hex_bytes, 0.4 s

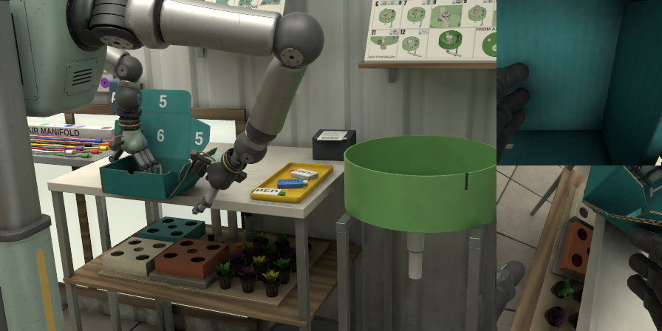R -152 506 1565, -58 59 56, 11 -62 78, 91, tips 0 -58 145, 23 50 147, 0 51 147, -23 51 147. L -368 526 1779, -8 100 4, -89 -9 45, 86, tips 0 53 145, 23 -50 147, 0 -51 147, -23 -56 146. Base. Camera 1371, -2 28 96, 100 6 0

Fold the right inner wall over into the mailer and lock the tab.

7B09D483C91D8EE31E82080088F80280075180080075880180074B8018008008008008008004318008008008007F97EA800800800800801802800800800
